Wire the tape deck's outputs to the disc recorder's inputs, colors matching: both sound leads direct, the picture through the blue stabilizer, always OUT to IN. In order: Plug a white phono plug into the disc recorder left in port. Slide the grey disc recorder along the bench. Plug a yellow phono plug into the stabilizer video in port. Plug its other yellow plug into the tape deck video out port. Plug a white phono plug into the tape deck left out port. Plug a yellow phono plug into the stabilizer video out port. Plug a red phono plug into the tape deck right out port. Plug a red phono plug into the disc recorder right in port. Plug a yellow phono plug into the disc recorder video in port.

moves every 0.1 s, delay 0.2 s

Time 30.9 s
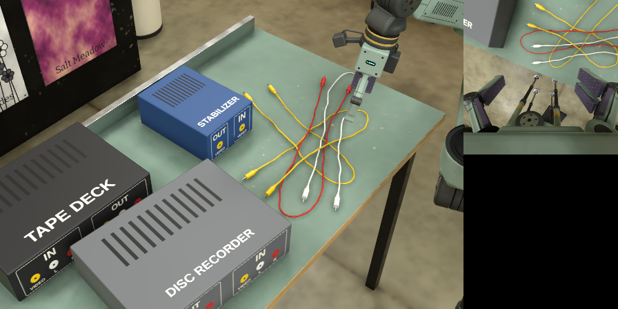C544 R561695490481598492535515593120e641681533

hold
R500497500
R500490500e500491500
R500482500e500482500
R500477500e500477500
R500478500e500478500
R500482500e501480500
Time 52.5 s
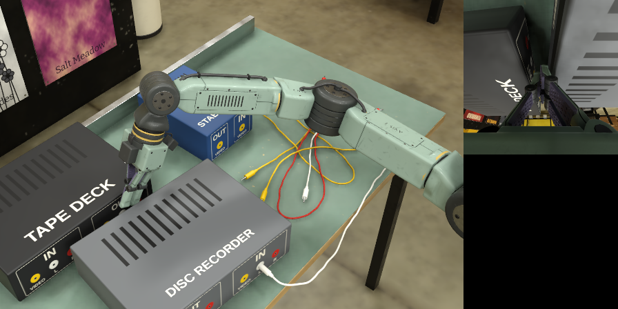C544 R443734461468590471567500426000e549700494

R506500493
R509500490
R512500488
R513500485
R512500485
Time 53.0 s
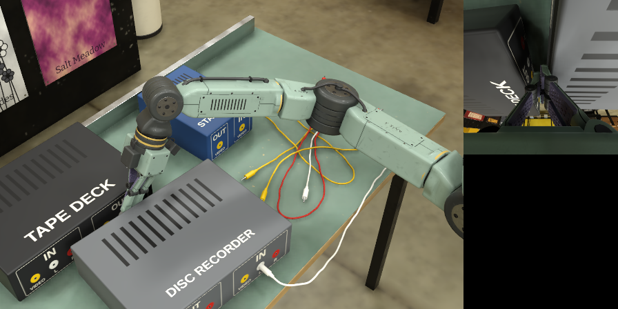C544 R445734460467590472567501425000e551701496

R511499485
R511499485
R512499484
R513499482
R511499483
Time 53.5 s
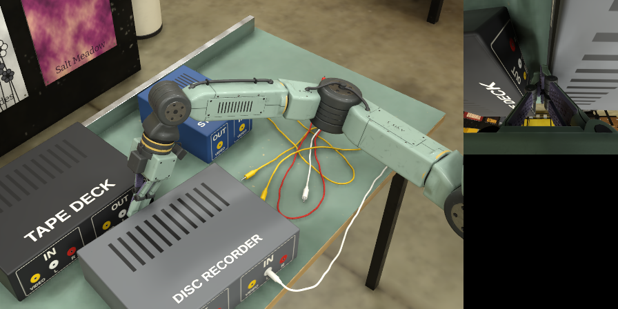C544 R448734456467590472567501426000e553702498

R509498486
hold
hold
hold
hold
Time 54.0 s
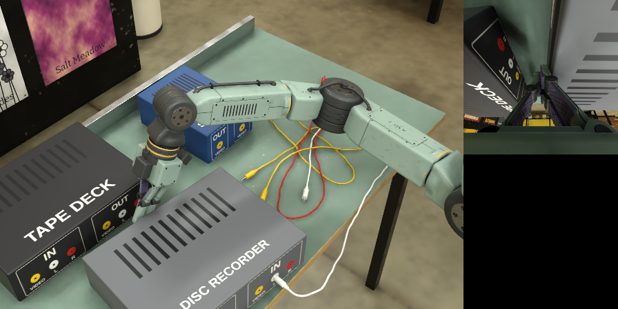C544 R451735453467590471567501426000e554702499

R505497491
R507497489
hold
hold
R501497495e500496499
R497497501e498495498
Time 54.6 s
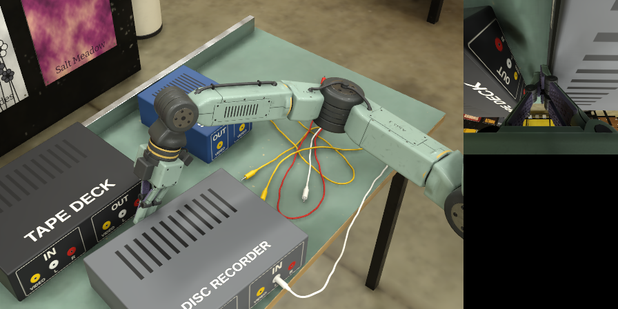C544 R451735452467590471567501426000e554702499

R495492506
R495489512
R500486511
R506481509
R512474510501500501500
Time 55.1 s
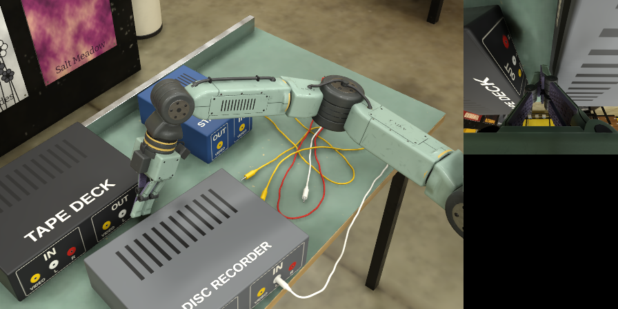C544 R450731456468590471567500426000e554699498

R519473512504499502500
R528481512509498504500e527483518
R535493511514497506500
R537499511516496506500
R536500510516496506500
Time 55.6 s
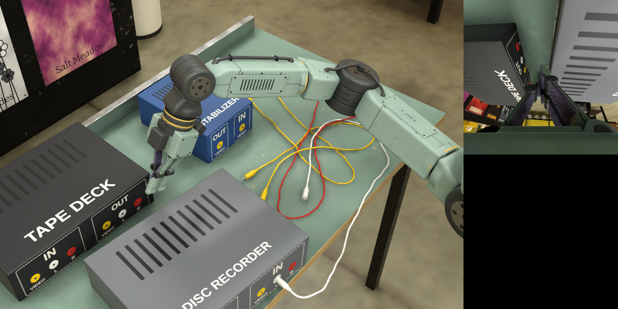C544 R462720462462591482569514429000e565692506

R536500510517496505500
R536500510517496504500
R538500511517496502500e531482509
R540500511516495501500
R546501512514494499500
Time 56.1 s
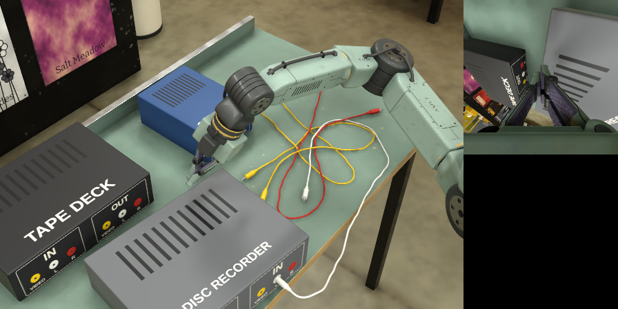C544 R482720467454589507571541443000e583686513

R549503513511492496500
R551506514509492494500e541496508
R551510513509492494500e542500507
R546520511508492494500e539506506
R538529509507492495500e534511505
